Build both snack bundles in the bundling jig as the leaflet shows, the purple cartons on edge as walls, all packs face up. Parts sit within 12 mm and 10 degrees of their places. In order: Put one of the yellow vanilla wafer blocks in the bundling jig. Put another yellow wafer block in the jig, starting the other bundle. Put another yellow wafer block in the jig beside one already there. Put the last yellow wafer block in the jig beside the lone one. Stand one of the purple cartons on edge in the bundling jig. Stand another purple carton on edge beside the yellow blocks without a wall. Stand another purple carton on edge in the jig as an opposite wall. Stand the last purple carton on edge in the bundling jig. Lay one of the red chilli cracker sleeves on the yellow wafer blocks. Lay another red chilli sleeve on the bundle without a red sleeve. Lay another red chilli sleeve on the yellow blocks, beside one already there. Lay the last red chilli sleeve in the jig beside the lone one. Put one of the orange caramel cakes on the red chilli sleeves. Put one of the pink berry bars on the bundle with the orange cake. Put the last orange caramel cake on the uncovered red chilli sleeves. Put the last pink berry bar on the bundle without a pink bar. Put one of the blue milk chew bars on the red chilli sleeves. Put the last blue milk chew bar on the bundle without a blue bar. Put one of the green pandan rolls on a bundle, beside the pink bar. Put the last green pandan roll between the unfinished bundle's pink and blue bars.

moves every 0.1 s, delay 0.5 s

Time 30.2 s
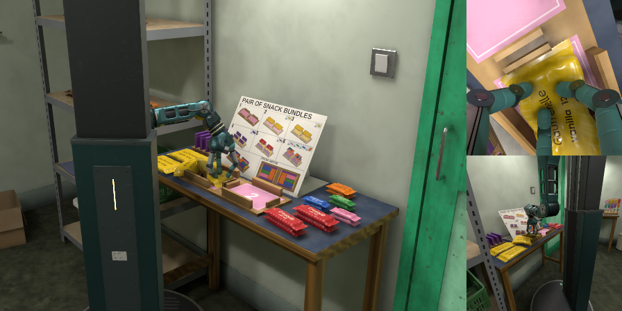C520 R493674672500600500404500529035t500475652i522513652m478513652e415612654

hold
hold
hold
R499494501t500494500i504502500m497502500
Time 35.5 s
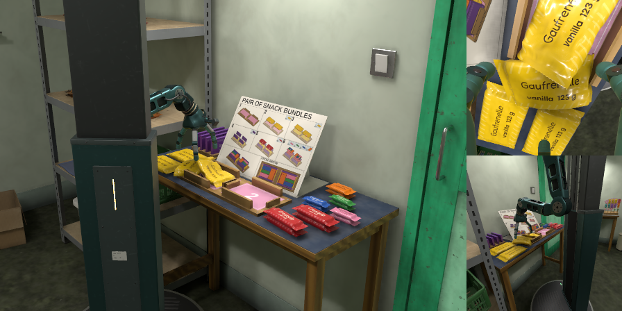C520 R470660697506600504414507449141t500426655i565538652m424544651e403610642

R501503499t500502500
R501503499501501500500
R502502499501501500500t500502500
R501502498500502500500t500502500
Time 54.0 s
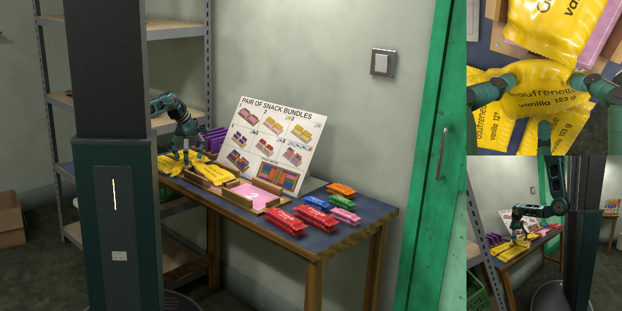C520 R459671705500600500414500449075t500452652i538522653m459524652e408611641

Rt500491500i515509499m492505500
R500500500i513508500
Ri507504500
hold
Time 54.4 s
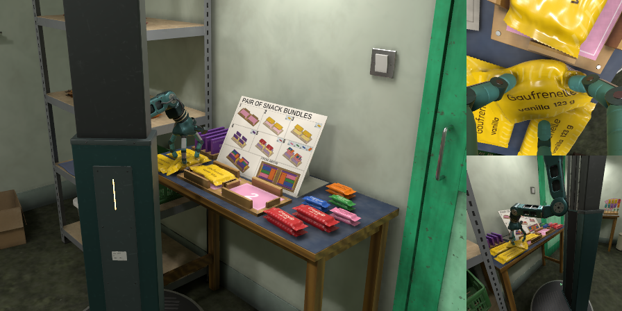C520 R457671707500600500414500449074t500453652i536521653m459524652e409611641

hold
hold
hold
hold
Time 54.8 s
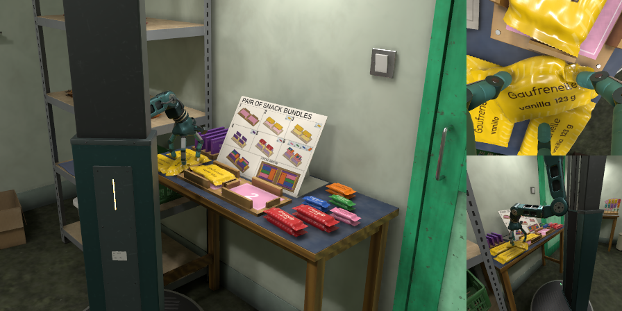C520 R457671707500600500414500449092t500446652i547527652m453527653e409611641

R505490496500503501500t500505500i496498500m504497500
R512482491500508501500t500511500i491495500m509495500
R522487483500518500500t500512500i490494500m510494500
R530497475499527500500t500512500i490494500m510494500
R536502471499533500500t500505500i491495500m505497500
R539502470499535499500t500505500i495497500m504497500
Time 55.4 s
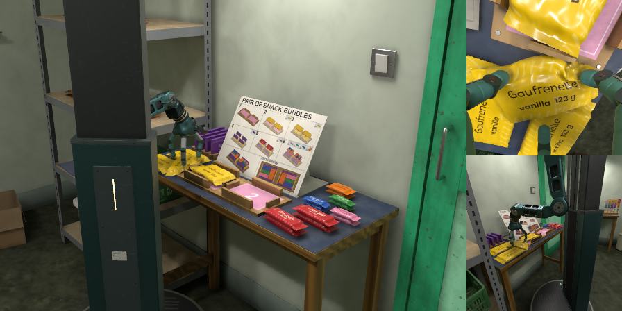C520 R457671707500600500414500449096t500444652i549528653m451528652e409611641

R539503469499535499500t500501500i499499500m501499500
R536503471499533499500t500505499i495497499m506497499
R528508477499525500500t500501500i498499500m502499500
R518513485499516500500t500503499i496498499m503498499
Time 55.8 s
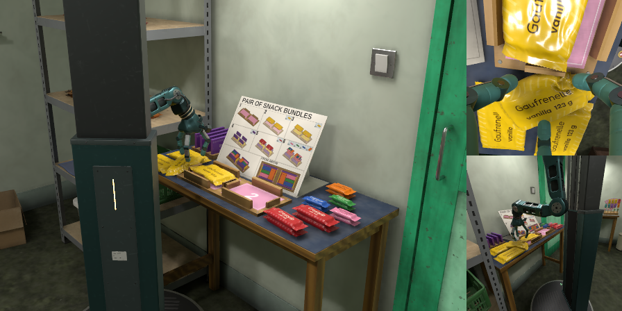C520 R467666699499600500403499476070t500458653i538522653m462522652e408612645

R508514493t500499500i501500500m500500501
R503511498499502499500
R500509499
R499508500
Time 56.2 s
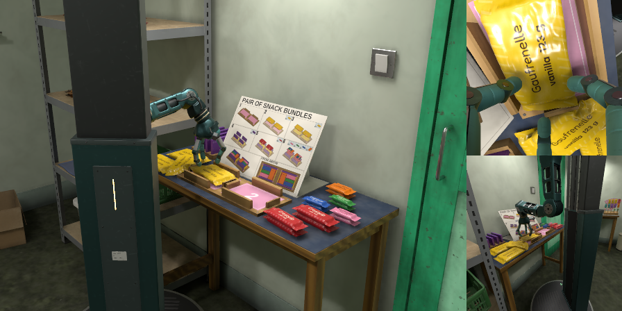C520 R482668687499600501403499524061t500462652i534519652m466520652e413612652

R498505499500498500500
R498503497500496500500m500500499
R497501496500494500500
R496501496500494500500t500500501
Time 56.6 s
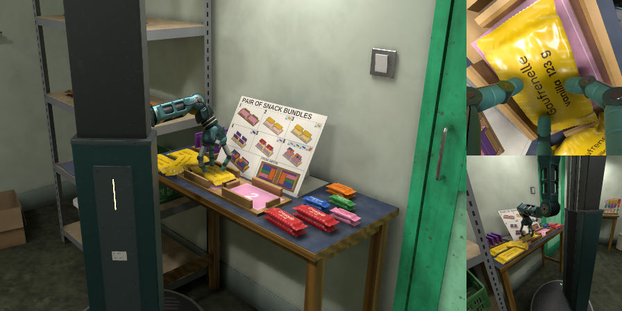C520 R486673684499600500406499533060t500462652i533519652m467519653e415612653

R496500496500494500500
R497500496500494500500
hold
Rm500500501
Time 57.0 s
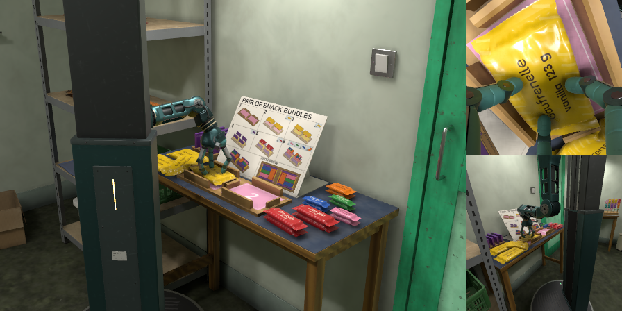C520 R485675684500600500404500529060t500462652i533519652m467519652e413612652

hold
hold
R499501498500499500500i501500501
R498501497
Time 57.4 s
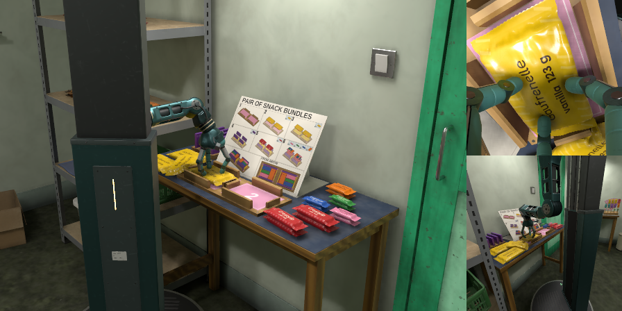C520 R484674683499600500402499522060t500461653i533519652m467519652e411612651

R498501497
R498500497
Rt500501499
Rm501499500
hold
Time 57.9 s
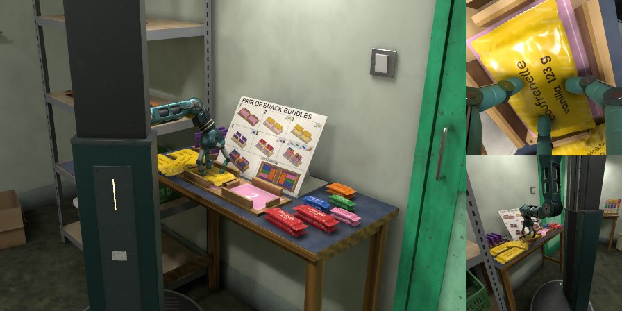C520 R484675682500600500402500520060t500462653i533519653m466519653e411612651

Ri501500500m501499499
R500499500t500497500i503502499m499501499
R500490500t500490500i509505499m493504499
R498481502t500483500i515509499m486508500
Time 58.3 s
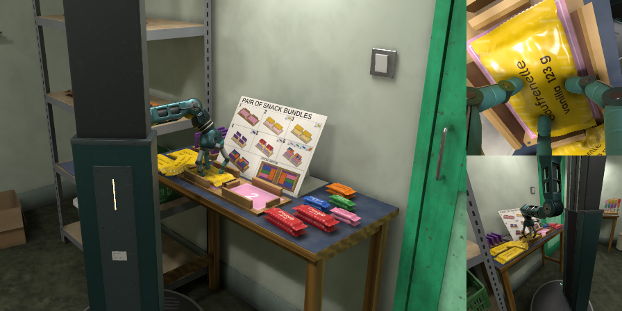C520 R483675681500600500402500520060t500462652i533519653m467519653e410612650

R493478507t500482500i515509500m484509500
R487482513t500483500i514508500m484509500
R483486518t500484500i514508500m485509500
R481489521t500485500i515508500m485509500
R479493522501500501500t500483500i516509500m484509500
R478498522501500502500t500485500i514508500m485508500
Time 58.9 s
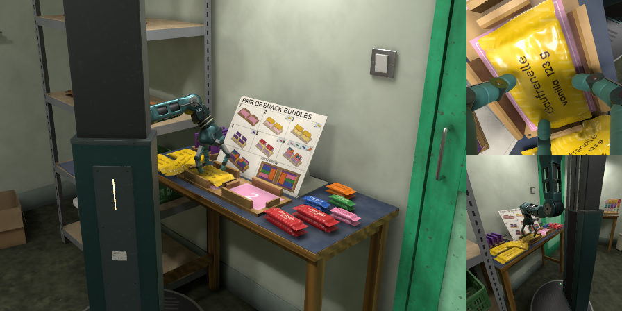C520 R482668682500600500402500520089t500447652i546527652m455526652e409612650

R478501522501500502500t500490500
R479501522502501502500t500495500
R478501522502501503500
R478501522
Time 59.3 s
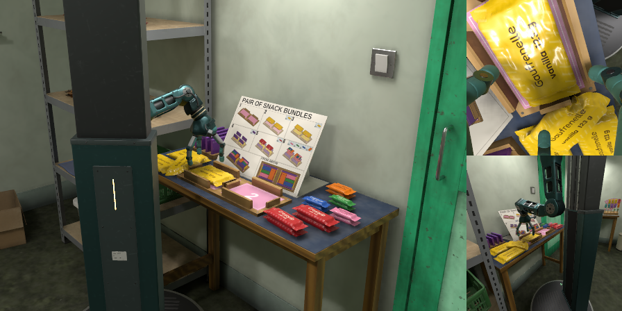C520 R474664690500600500402500520130t500426652i564537653m437537653e410612648

R478501523501500502500
R478501522501500502500
R480501520502500503500
R483500518
